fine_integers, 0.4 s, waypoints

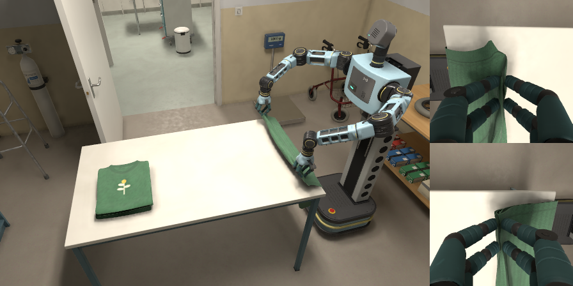R 550 -314 87, 4 1 -100, -100 1 -4, 1, tips 18 -10 129, 19 7 128, -19 8 129, -19 -9 129. L 559 278 85, 4 0 -100, 100 -1 4, 2, tips 18 10 129, 19 -8 128, -19 -9 129, -19 9 129. Base. Camera 1246 1279 1215, -17 -76 -63, -97 24 -2
55022,-31387,8663,-21890,22083,-365,112,1809,-1049,12904,1857,683,12813,-1857,827,12911,-1857,-862,12867,55879,27792,8530,22153,21924,485,198,1830,993,12896,1857,-825,12847,-1857,-853,12908,-1857,937,12917,0,0,0

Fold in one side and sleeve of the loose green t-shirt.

55490,-31372,8239,-21887,22096,-367,0,1822,923,11838,1857,-2021,10972,-1857,-2095,10914,-1857,2075,10890,56336,27799,8185,22180,21917,491,0,1832,-978,11852,1857,2040,10958,-1857,2015,10981,-1857,-2068,10984,16,0,0
